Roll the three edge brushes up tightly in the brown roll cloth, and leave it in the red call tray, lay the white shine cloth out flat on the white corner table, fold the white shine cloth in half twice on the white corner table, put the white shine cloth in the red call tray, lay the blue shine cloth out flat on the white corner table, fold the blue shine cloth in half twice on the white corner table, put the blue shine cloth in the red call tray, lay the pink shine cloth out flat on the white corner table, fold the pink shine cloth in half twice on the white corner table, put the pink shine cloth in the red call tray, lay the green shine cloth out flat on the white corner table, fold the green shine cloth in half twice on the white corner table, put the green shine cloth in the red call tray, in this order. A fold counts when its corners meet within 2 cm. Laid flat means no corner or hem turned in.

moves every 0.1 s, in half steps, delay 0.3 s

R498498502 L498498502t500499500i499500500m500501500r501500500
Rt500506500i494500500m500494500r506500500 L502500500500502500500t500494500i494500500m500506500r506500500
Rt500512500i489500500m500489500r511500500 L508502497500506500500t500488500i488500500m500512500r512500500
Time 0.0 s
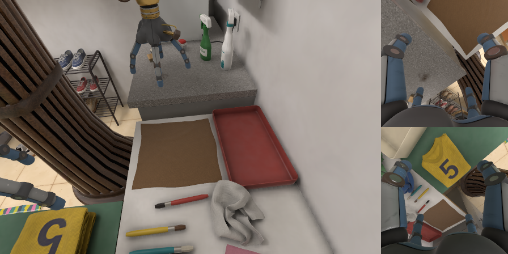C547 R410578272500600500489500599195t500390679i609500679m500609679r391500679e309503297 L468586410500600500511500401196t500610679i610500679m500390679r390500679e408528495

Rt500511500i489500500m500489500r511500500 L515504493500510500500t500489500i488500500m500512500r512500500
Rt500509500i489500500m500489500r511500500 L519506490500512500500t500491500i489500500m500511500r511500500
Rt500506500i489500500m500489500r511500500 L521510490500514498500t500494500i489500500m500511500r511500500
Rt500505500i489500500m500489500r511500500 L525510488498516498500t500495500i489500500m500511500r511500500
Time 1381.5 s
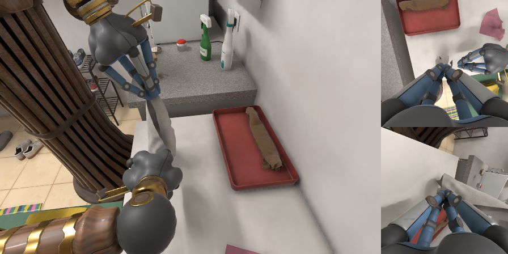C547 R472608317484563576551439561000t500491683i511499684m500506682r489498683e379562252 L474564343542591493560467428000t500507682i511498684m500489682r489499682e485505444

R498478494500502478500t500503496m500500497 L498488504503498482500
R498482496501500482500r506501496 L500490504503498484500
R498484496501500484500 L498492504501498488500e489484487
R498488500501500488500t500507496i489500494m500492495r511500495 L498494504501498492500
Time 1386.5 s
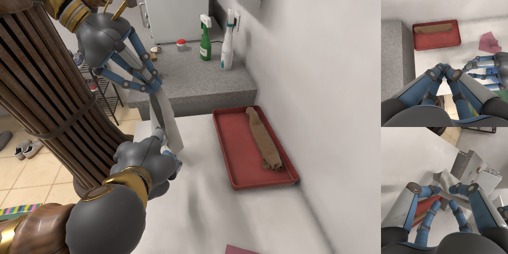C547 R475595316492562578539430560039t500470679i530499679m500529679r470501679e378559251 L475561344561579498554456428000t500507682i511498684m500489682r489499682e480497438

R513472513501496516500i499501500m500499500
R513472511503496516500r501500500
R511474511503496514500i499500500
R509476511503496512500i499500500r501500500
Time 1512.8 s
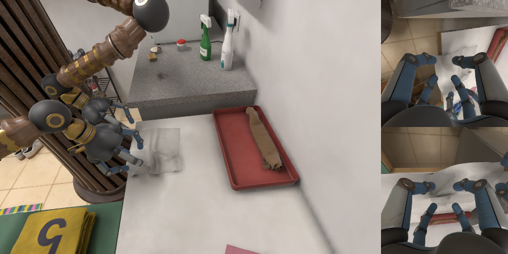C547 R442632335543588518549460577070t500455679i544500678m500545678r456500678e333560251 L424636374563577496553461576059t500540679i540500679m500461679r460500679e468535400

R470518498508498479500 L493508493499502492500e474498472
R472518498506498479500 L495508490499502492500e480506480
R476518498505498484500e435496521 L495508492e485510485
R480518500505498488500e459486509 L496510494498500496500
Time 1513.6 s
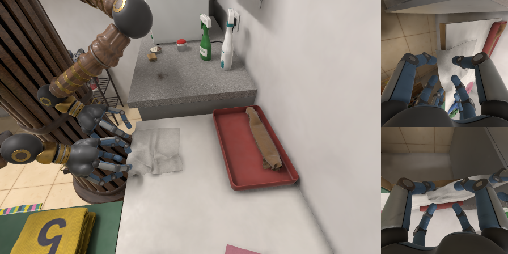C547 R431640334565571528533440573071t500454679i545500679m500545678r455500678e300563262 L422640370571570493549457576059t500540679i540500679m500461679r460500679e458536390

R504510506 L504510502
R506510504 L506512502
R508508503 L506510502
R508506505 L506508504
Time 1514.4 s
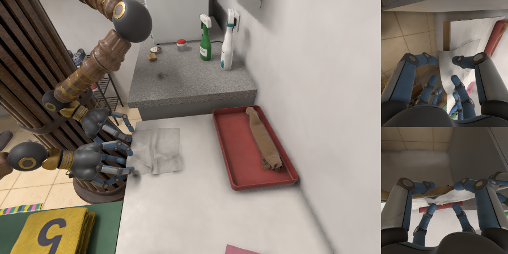C547 R433645334566569529532439573071t500454679i545500679m500545678r455500678e302566262 L424645369571570493550457575059t500540679i540500679m500461679r460500679e459538391

R508504503 L516502505
R504504504 L512502503
R500504504 L506504502
R498504502 L500504502
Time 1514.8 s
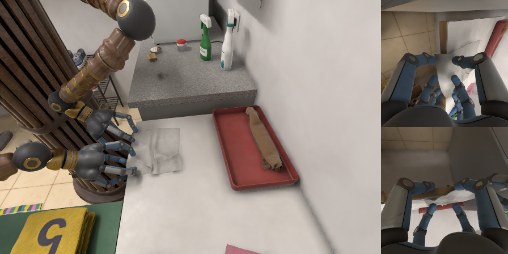C547 R435646335566569529532439573071t500454679i545500679m500545678r455500678e304568262 L429646369571570493550457575059t500540679i540500679m500461679r460500679e462537393

R498504502 L498504502
R500504502 L500504502
R500504502 L500506502
R500504502 L498504502
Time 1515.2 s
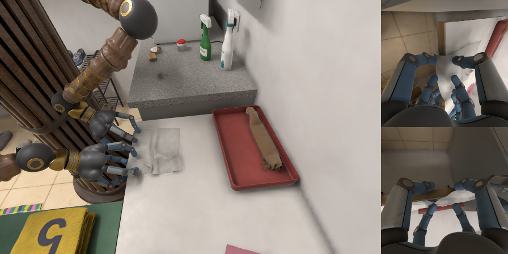C547 R436647335566569529532439573071t500454679i545500679m500545678r455500678e304569262 L430647369571570493550457575059t500540679i540500679m500461679r460500679e462537393

R498504502 L498504502
Le496500496
hold
R500502504r501497500
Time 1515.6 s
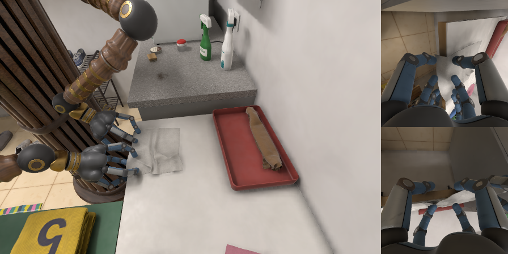C547 R436648335566569529531439573071t500454679i545500679m500545678r454502678e304570263 L430648369571570493550457575060t500540679i540500679m500461679r460500679e462538393

hold
Rr501496501
R500502502
Rr501496501
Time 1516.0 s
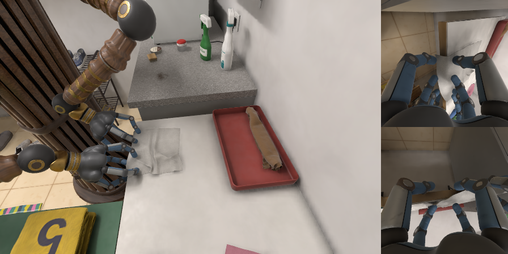C547 R436648335567569529531439573071t500454679i545500679m500545678r453502678e304570263 L430648369571570493550456575060t500540679i540500679m500461679r460500679e461538393

Rr501495500
R498502502r501495500 L498502502t500498501
R494502502 L496502502
R490502501r502494500 Lt500498500
R486502499 L494504502
R484502499 L492504503
R484502501r505494499 L490504503
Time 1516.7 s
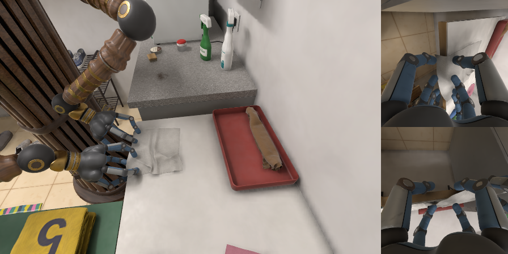C547 R435648335567569529531439573071t500454679i545500679m500545678r452502679e303570263 L430648369572570493550456575060t500540680i540500679m500461679r460500679e461538393

R484502501 L490502503
R484502499r506494498 L492502501t500496499
R484502499r507494498 L492502501t500496498
R486502501
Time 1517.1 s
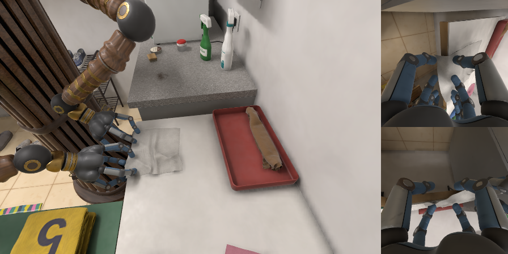C547 R432648335567568529531439573071t500454679i545500679m500545678r451501680e300568264 L429648369572569493550456575061t500542680i540500679m500461679r460500679e460539392

R490502501r507494498 L494504502t500496498
R494504500r507494498 Lt500496499
Rr507494498
R496504502r507494498
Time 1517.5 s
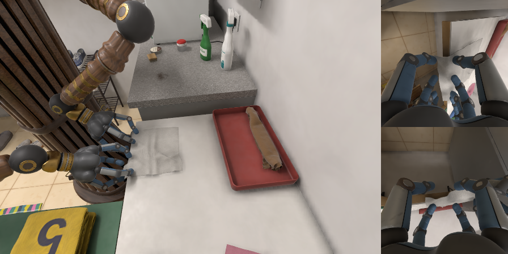C547 R430648334567569529531439573071t500454679i545500679m500545678r452500679e298567264 L427648369571570493550457575060t500540679i540500679m500461679r460500679e460539392

hold
Rr508494498
Lt500495499
hold
L498502502500498502500
Rr509494497 L500504502502494502500
L500506500506490504500
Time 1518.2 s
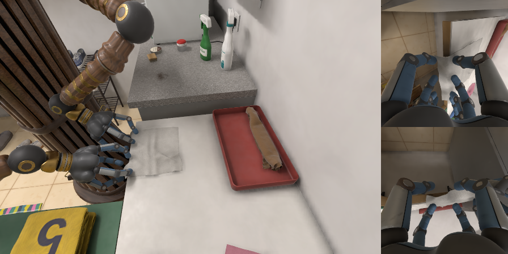C547 R429648334567568529531439573071t500454679i545500679m500545678r453500679e297567264 L427648369572569493549456575060t500540679i540500679m500461679r460500679e460539391

L500506500508490503500
L502506502506492504500
L504504502502494504500
Rr508493498 L506504504
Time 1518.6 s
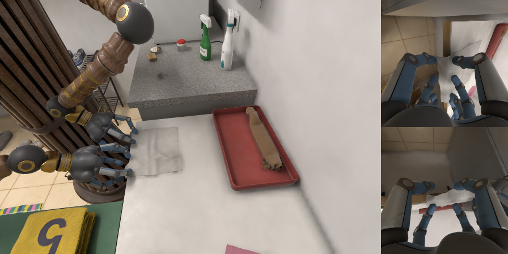C547 R429648334567568529531439573071t500454679i545500679m500545678r454500679e297567264 L428648369571570501545453575059t500539679i540500679m500461679r460500679e459540391

L508504503t500497499
L510504503t500498499e504492504
L512506503t500499500
L510506503
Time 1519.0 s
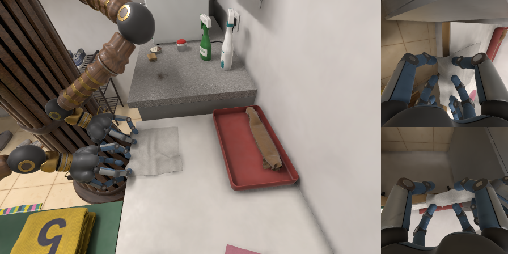C547 R429648334567568529531439573071t500454679i545500679m500545678r454500678e297567264 L428648369571571504544452576057t500537678i540500679m500461679r460500679e460540392

L508504505t500500501
Lt500501501
L504506504
Rr508494499 Lt500502501
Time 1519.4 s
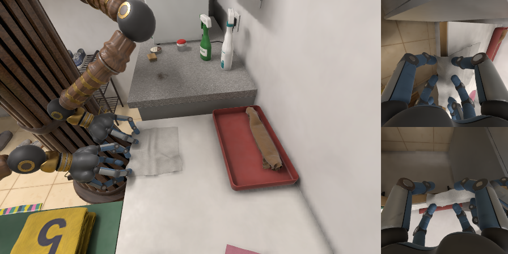C547 R429648334567568529531439573071t500454679i545500679m500545678r454500678e297567264 L430648369571571504544452576057t500537678i540500679m500461679r460500679e461539393

hold
Lt500502501
hold
hold
Lr500499500
